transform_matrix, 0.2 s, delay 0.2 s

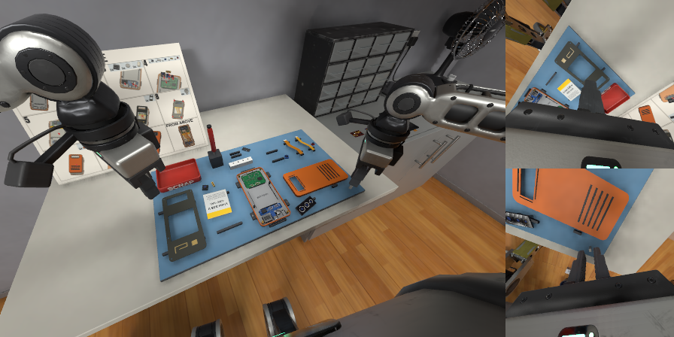R 332 -346 51, -3 4 -100, 70 -71 -5, 16. L 348 107 140, 0 0 -100, 78 63 0, 0. Base. Head -15 47. Camera 117 -20 405, 65 -17 -74, -26 -97 0
right matrix: 0.711 0.702 -0.028 0.332 0.703 -0.710 0.038 -0.346 0.006 -0.047 -0.999 0.051; gripper: 0.016
left matrix: -0.627 0.779 0.000 0.348 0.779 0.627 0.003 0.107 0.002 0.002 -1.000 0.140; gripper: 0.000
base: 0.000 0.000 0.000
head: -0.260 0.828

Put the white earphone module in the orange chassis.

right matrix: 0.272 0.952 -0.138 0.334 0.952 -0.245 0.186 -0.349 0.143 -0.182 -0.973 0.053
head: -0.262 0.828
